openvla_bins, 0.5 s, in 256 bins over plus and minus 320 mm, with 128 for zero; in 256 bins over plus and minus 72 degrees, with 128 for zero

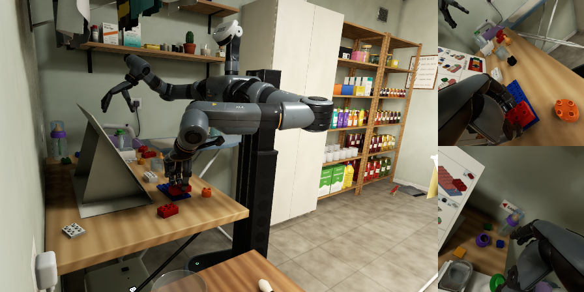R -460 -166 1165, -5 97 23, -94 4 -35, 96, tips 17 -13 122, 29 106 124, 6 107 125, -18 107 121. L -122 120 790, -5 97 22, 59 21 -78, 25, tips 16 -24 123, 25 -66 125, 6 -65 125, -13 -42 57. Base. Camera 347, 5 -97 -23

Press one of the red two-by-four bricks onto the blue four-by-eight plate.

128 128 128 128 128 128 255 128 128 128 128 128 128 128 128 128 128 128 128 128 132 130 128 130 128 28 128 128 128 128 128 128 128 128 128 128 128 128 128 128 128
